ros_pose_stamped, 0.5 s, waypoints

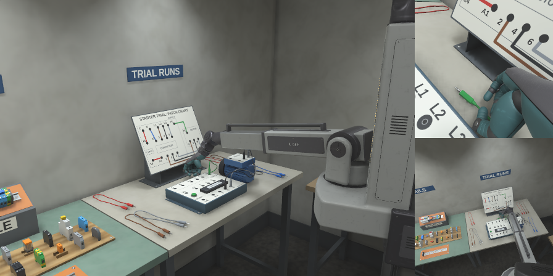R 791 -217 25, -14 28 -95, 99 3 -14, 0, tips 17 34 104, 19 62 104, 7 36 87, -9 31 78, -18 33 71. Base. Camera 34 1213 667, 41 -88 -26, -91 -42 -1
pose: {position: {x: 0.7913, y: -0.2165, z: 0.0248}, orientation: {x: -0.696, y: -0.701, z: -0.048, w: 0.151}}
gripper: {position: 0.0000}
thumb: {thumb_x: 0.0171, thumb_y: 0.0345, thumb_z: 0.1037}
index: {index_x: 0.0186, index_y: 0.0625, index_z: 0.1043}
middle: {middle_x: 0.0065, middle_y: 0.0360, middle_z: 0.0870}
ring: {ring_x: -0.0086, ring_y: 0.0314, ring_z: 0.0785}
little: {little_x: -0.0185, little_y: 0.0326, little_z: 0.0707}
base: {forward: 0.0000, left: 0.0000, turn_left: 0.000}

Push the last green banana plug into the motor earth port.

pose: {position: {x: 0.7966, y: -0.2037, z: 0.0013}, orientation: {x: -0.700, y: -0.697, z: -0.046, w: 0.147}}
gripper: {position: 0.0014}
thumb: {thumb_x: 0.0178, thumb_y: 0.0324, thumb_z: 0.1044}
index: {index_x: 0.0185, index_y: 0.0623, index_z: 0.1044}
middle: {middle_x: 0.0065, middle_y: 0.0359, middle_z: 0.0863}
ring: {ring_x: -0.0083, ring_y: 0.0313, ring_z: 0.0782}
little: {little_x: -0.0174, little_y: 0.0325, little_z: 0.0703}
base: {forward: -0.0003, left: 0.0001, turn_left: 0.000}
